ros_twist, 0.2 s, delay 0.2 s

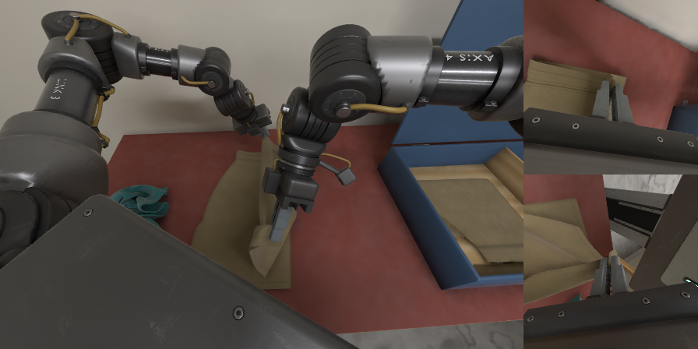R 256 81 220, -61 -5 -79, -66 -51 54, 4. L 601 284 109, 49 -19 -85, 43 -80 43, 7. Base. Head 28 52. Camera 117 35 575, 54 29 -79, 47 -88 0

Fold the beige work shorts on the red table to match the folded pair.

right_twist: {linear: {x: 0.006, y: -0.032, z: -0.002}, angular: {x: 0.01, y: 0.00, z: -0.11}}
right_gripper: {position: 0.001}
left_twist: {linear: {x: 0.033, y: -0.075, z: -0.002}, angular: {x: -0.01, y: 0.01, z: -0.14}}
left_gripper: {position: 0.007}
cmd_vel: {linear: {x: 0.000, y: 0.000}, angular: {z: 0.14}}
head: {pan: 0.00, tilt: 0.00}
